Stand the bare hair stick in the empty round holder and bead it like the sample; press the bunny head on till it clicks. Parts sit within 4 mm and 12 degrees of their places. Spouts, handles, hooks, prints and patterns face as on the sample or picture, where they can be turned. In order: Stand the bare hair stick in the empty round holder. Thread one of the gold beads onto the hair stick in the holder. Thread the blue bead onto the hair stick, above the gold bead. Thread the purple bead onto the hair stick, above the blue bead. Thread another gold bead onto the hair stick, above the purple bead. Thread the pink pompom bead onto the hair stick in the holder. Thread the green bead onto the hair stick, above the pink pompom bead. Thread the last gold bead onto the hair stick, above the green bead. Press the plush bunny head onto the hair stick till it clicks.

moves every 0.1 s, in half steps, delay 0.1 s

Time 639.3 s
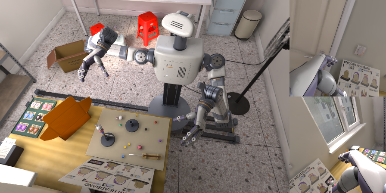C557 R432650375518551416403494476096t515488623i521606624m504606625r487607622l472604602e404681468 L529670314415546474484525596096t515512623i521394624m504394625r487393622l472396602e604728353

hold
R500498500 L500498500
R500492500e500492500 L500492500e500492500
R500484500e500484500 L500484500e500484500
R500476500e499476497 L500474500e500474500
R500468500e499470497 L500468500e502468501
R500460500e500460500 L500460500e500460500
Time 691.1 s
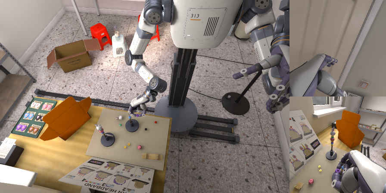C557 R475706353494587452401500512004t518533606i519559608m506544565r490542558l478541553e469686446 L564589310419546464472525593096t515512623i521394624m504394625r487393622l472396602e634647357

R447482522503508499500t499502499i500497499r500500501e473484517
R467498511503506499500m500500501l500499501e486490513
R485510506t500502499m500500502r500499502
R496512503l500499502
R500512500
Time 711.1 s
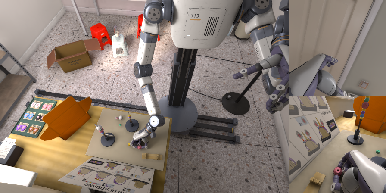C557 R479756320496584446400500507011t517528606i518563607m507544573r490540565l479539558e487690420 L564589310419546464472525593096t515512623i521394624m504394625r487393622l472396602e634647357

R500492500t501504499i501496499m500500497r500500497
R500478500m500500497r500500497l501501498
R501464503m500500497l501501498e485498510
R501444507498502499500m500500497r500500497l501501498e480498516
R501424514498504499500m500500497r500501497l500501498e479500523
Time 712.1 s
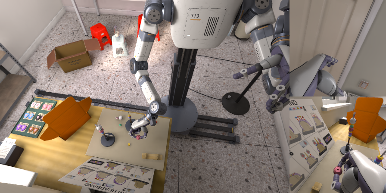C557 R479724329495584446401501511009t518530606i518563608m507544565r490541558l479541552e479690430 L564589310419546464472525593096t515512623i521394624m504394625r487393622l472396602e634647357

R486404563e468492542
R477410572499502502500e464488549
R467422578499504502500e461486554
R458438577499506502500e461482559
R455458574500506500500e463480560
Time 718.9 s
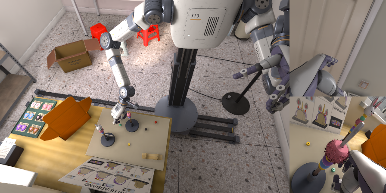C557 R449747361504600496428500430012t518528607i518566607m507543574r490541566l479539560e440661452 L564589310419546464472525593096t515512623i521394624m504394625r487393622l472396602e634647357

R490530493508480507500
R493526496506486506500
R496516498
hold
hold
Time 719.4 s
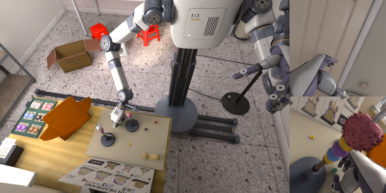C557 R447752360500600500436500423012t518528607i518566607m507543574r490541566l479539560e440663449 L564589310419546464472525593096t515512623i521394624m504394625r487393622l472396602e634647357

hold
R497510494
R494520490
R494524490
R495522493
R496516498
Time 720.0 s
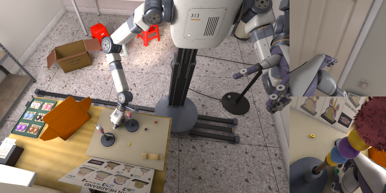C557 R446756359500600500436500423012t518528607i518566607m507543574r490541566l479539560e442665447 L564589310419546464472525593096t515512623i521394624m504394625r487393622l472396602e634647357

R498512499
hold
R500502500
hold
hold
Rt500505500i500496501
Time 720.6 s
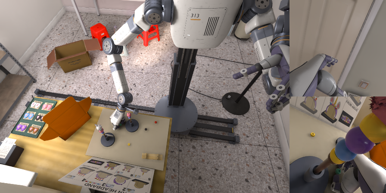C557 R446757359500600500436500423012t518528607i518566607m507543574r490541566l479539560e443666447 L564589310419546464472525593096t515512623i521394624m504394625r487393622l472396602e634647357

hold
Ri500495500
Ri501495500
Rt500501500i501495500
Rt500497499i500499499
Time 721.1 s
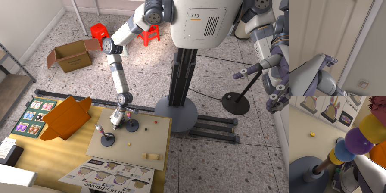C557 R446757359500600500436500423005t518533607i518561608m507543574r490541566l479539560e443666447 L564589310419546464472525593096t515512623i521394624m504394625r487393622l472396602e634647357

Rt500500498i500498498m500500498r500500498l500500498
Rt500502498i500498498m500500497r500500497l501500497
R500496500i500497499m500500497
R500490500i500496499m500500497r500500497l501501497
R500478500t500502500m500500497r500500497
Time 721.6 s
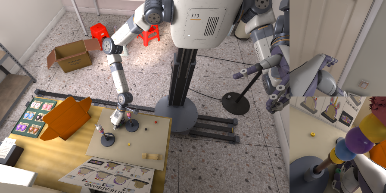C557 R446757359500600500436500423004t518533605i518559607m507544571r490541563l479539557e443666447 L564589310419546464472525593096t515512623i521394624m504394625r487393622l472396602e634647357

R502466501500498500500m500500497l500500498e478476502
R508448502t500503499i501496498m500500497r500500497l500500498e471466503
R513428505m500500497l500500498
R519412506
R524398506m500501498r499501498l500501499
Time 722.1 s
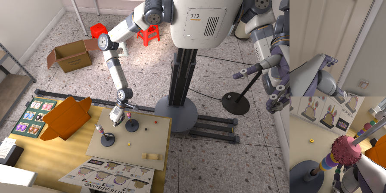C557 R448742359500600500436500423004t518533606i519559607m507544566r491541559l479540553e436657449 L564589310419546464472525593096t515512623i521394624m504394625r487393622l472396602e634647357

R531392506
R533390502502500501500
R537394499e473452487
R539396496e478460481
R541408492500500500500e485474481
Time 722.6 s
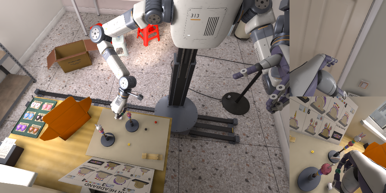C557 R457716360499600500436500423004t518533606i519559607m507545565r490541558l478541553e429645447 L564589310419546464472525593096t515512623i521394624m504394625r487393622l472396602e634647357

R541422491
R538442489
R532466488
R521490491501500498500
R510508494
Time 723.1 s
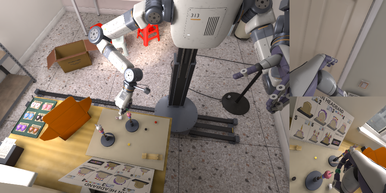C557 R465703358499600500436500423004t518533606i519559607m507545565r490541558l478541553e430647443 L564589310419546464472525593096t515512623i521394624m504394625r487393622l472396602e634647357

R503514499
R500512500
hold
R500504500
hold
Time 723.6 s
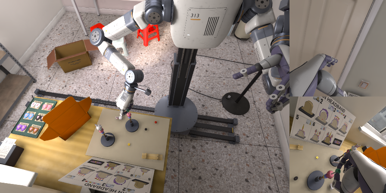C557 R465705357500600500436500423004t518533606i519559607m507545565r490541558l478541553e431649443 L564589310419546464472525593096t515512623i521394624m504394625r487393622l472396602e634647357

hold
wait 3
R497504501
R497506501
R497508501
R500506500
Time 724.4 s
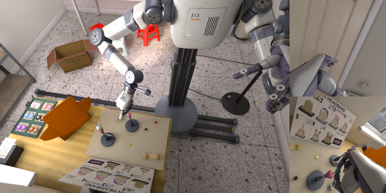C557 R465706358500600500436500423004t518533606i519559607m507545565r490541558l478541553e431649444 L564589310419546464472525593096t515512623i521394624m504394625r487393622l472396602e634647357

R500508500
R502508501
R502510501
R501512498
R499512497
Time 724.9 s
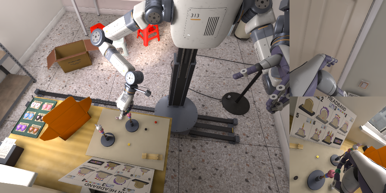C557 R465709358500600500436500423004t518533606i519559607m507545565r490541558l478541553e432650444 L564589310419546464472525593096t515512623i521394624m504394625r487393622l472396602e634647357

R501512498
R500512500
R500512500
R500512500
R500512500
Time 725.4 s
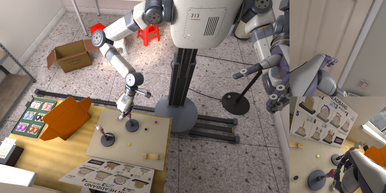C557 R465712357500600500436500423004t518533606i519559607m507545565r490541558l478541553e433652444 L564589310419546464472525593096t515512623i521394624m504394625r487393622l472396602e634647357

R500512500
hold
hold
hold
hold
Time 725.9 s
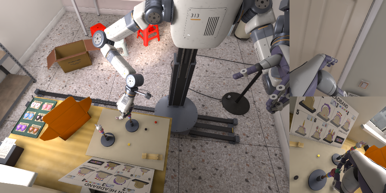C557 R465713357500600500436500423004t518533606i519559607m507545565r490541558l478541553e433653444 L564589310419546464472525593096t515512623i521394624m504394625r487393622l472396602e634647357

Rt501502499i500497499m500500499r500501499
Rt500501500i500499500m500500499r500501500
Rt500499500i500501500m500500501r500499500
Rt500497500i500503499m500500501r500499500
Rt500496499i500504499
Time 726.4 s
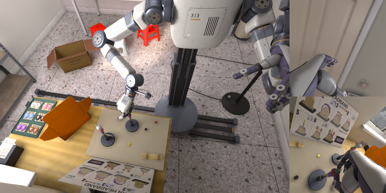C557 R465713357500600500436500423006t518532606i518561608m507545565r490541558l478541553e433653444 L564589310419546464472525593096t515512623i521394624m504394625r487393622l472396602e634647357

Rt500496500
Rt500498500i500503500m500499503r500500502l500500502
Rm500499505r500500504l500499504
R501500498m500500506
R500494491498504499500m500500505l500500503
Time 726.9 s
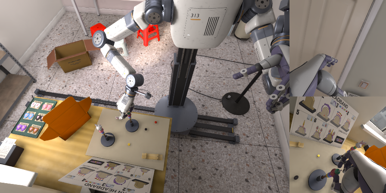C557 R465713357500600500436500423011t518528606i518565607m507544570r490541561l478540556e433653444 L564589310419546464472525593096t515512623i521394624m504394625r487393622l472396602e634647357

R502490480496510498500i499500501m499500504r500500502l500500502
R501498464497516496500r500500502
R503516449496522495500r500500502l501500501
R501536435495528493500r500500502l501500501
R502550428493534492500r500500502
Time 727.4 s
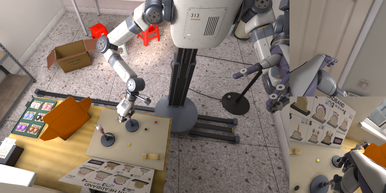C557 R466715348503600497426500433011t518528606i517565608m506544574r490541564l479540558e440663438 L564589310419546464472525593096t515512623i521394624m504394625r487393622l472396602e634647357

R501558430490536493500e562564449
R502562437488536493500r500499501l500499501
R500564445485536494500
R498564453485536494500
R498564462483536493500
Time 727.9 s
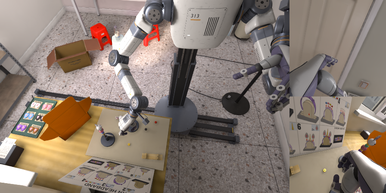C557 R466730332507599485409501459011t518528606i517565608m506544574r490540566l478539560e455677428 L564589310419546464472525593096t515512623i521394624m504394625r487393622l472396602e634647357

R496562470482534495500
R495562479481534497500
R495560484481532497500e545524488
R497556489481530497500e539518491
R497550494485526499500
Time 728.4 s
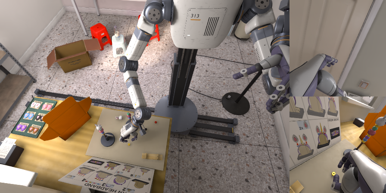C557 R465745326505595469401500486011t518528606i517565608m506544574r490540566l478539560e467684424 L564589310419546464472525593096t515512623i521394624m504394625r487393622l472396602e634647357

R498542499488520501500
R498532499491514500500
R500520500
hold
hold
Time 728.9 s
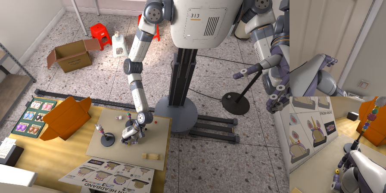C557 R464752325502593462400500496011t518528606i517565608m506544574r490540566l478539560e473686423 L564589310419546464472525593096t515512623i521394624m504394625r487393622l472396602e634647357

hold
R493508501
R486518501
R486524501
R491522500
R496518498
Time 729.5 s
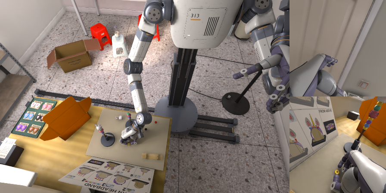C557 R462755326502593463400500496011t518528606i517565608m506544574r490540566l478539560e473686423 L564589310419546464472525593096t515512623i521394624m504394625r487393622l472396602e634647357

R498512499
hold
hold
hold
Rt500505500i501495500
hold
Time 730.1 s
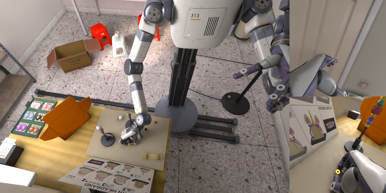C557 R462757325502593462400500496011t518528606i517565608m506544574r490540566l478539560e473686422 L564589310419546464472525593096t515512623i521394624m504394625r487393622l472396602e634647357

R502502501500500500500
Ri500495500
Ri500495500
Rt499502500i500495500
Rt500499500i500499499
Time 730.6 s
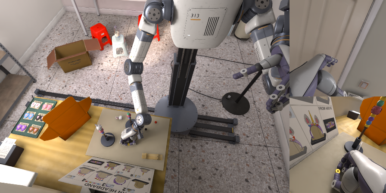C557 R462757325501593462400500496004t518533606i518559608m506544574r490540566l478539560e473686422 L564589310419546464472525593096t515512623i521394624m504394625r487393622l472396602e634647357

Rt500502499i500497498m500500498r500501498l501501498
Rm500500497r500500497
R500496500t500503498i501496498r500500497l501500497
R500488500t500503499m500500497r500500497l500500498
R498472499i500497499m500500497r500500497l500500498
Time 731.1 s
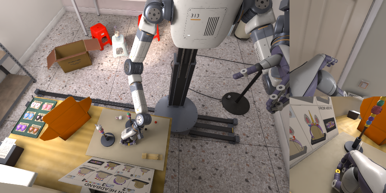C557 R462757326501593463400500496003t518534606i518558607m506544571r490540563l479539557e473686423 L564589310419546464472525593096t515512623i521394624m504394625r487393622l472396602e634647357

R500458500t500501500i500498500m500500497l500500498
R498438504r500501498l500501498e475492512
R497420505501502498500e470488513
R494406511t501503499i501497499r500501500e465486518
R495396518e463486521
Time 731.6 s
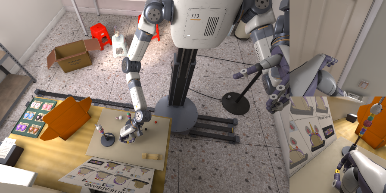C557 R462743326502593463400501497003t517534606i518558608m506544568r490541560l479541554e467684426 L564589310419546464472525593096t515512623i521394624m504394625r487393622l472396602e634647357

R494396528e461484526
R493396537t500504498i500496498r500501500e460482531
R495402547499498502500m500501499r500501499e460478540
R498406558497496501500t501505498m500501498r500501498l500500499e460478544
R504416568e462478552
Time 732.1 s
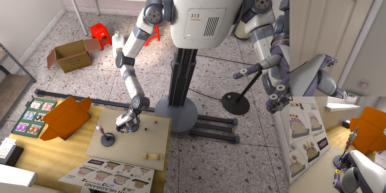C557 R461718335502593462400500496003t517534606i518558608m506544567r490542560l479541554e458679434 L564589310419546464472525593096t515512623i521394624m504394625r487393622l472396602e634647357

R509426575499498502500m500500498l500501499e469478554
R515444572r499500499e479482548
R520462568502500501500e488488543
R519484553503502499500e495494534
R515498535
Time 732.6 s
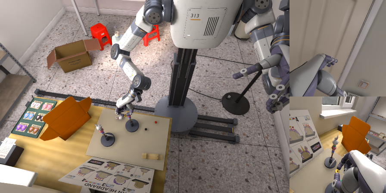C557 R464703352501592462400500495003t518534606i518558608m506544565r490542558l478541553e453675446 L564589310419546464472525593096t515512623i521394624m504394625r487393622l472396602e634647357

R508510518t501504498
R503514506t501503499i501497499m500500501l501499500
R500514500m500500502r500500501l501499501
R500510500r500500502
R500506500m500500502
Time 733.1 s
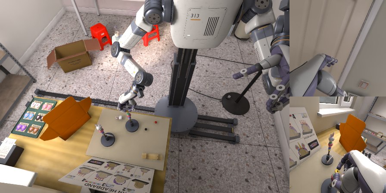C557 R465705356501593462400500496003t518534607i519558609m506544566r490542559l479541554e453675448 L564589310419546464472525593096t515512623i521394624m504394625r487393622l472396602e634647357

hold
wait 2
R500500500
R499502502
R499504502
R499506502
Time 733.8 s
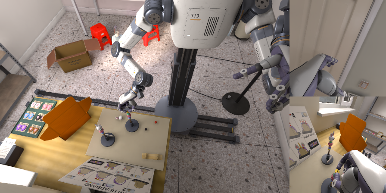C557 R465706356502593462400500496003t518534607i519558609m506544567r490542560l479541554e453675449 L564589310419546464472525593096t515512623i521394624m504394625r487393622l472396602e634647357

R500506500
R500508500
R500508500
R502510501
R502510501
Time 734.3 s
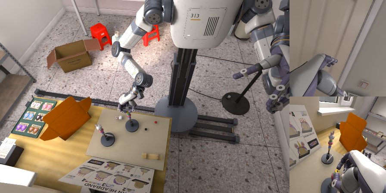C557 R465708356501593462400500496003t518534607i519558609m506544567r490542560l479541554e454676450 L564589310419546464472525593096t515512623i521394624m504394625r487393622l472396602e634647357

R501510503
R503510504
R503510504
hold
hold
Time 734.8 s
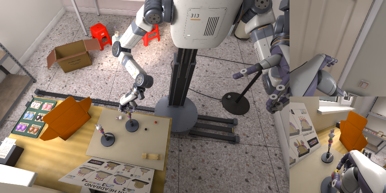C557 R466710357502593462400500496003t518534607i519558609m506544567r490542560l479541554e455676451 L564589310419546464472525593096t515512623i521394624m504394625r487393622l472396602e634647357

R500500500
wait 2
Rt501502499i500499499
Rt500499500i500499500
Rt500498500i500502500
Rt500495502i500504500
Rt499493501i499509499m500500502r500499502l500500501
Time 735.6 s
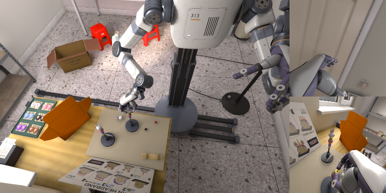C557 R466710357501593462400500496005t518532607i519559609m506544568r490542560l479541554e455676451 L564589310419546464472525593096t515512623i521394624m504394625r487393622l472396602e634647357

Rt500496500i499507500m500499504r500498503l500498503
Rt500499499i499504500m500499505r500498503
Rt500501499m500500504r500499503l501499503
R497504510501504498500i500499499
R494510524504508497500m500500502r500500502l501500502
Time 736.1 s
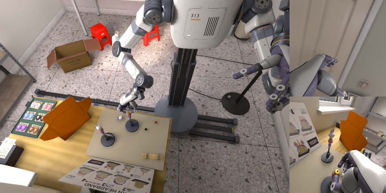C557 R466710357501593462400500496013t518528607i518566608m506544573r490540564l479539557e455676451 L564589310419546464472525593096t515512623i521394624m504394625r487393622l472396602e634647357

R485520535507514495500m500500501r500500502e500496521
R477532538509520491500l500500501e503498520
R468544535511526488500e509504516
R463554530512530486500e517510511
R462556527514534487500
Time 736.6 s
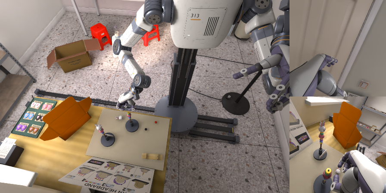C557 R461717365503595468401507512012t518528607i518566607m506544574r490540566l479539559e456677455 L564589310419546464472525593096t515512623i521394624m504394625r487393622l472396602e634647357

R462554525514534487500
R463552523513534484500
R463548521511534483500
R466546520510536485500
R467544519512534486500
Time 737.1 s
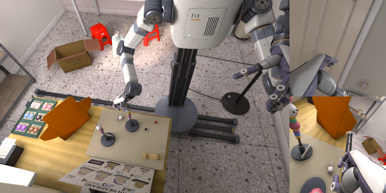C557 R452730371507597477410516541012t518528607i518566607m506544574r490540566l479539559e462681454 L564589310419546464472525593096t515512623i521394624m504394625r487393622l472396602e634647357

R468544517513534484500e512512477
R469542515511534483500e509510475
R472540514511534483500
R474536513512534482500
R475532512510532481500
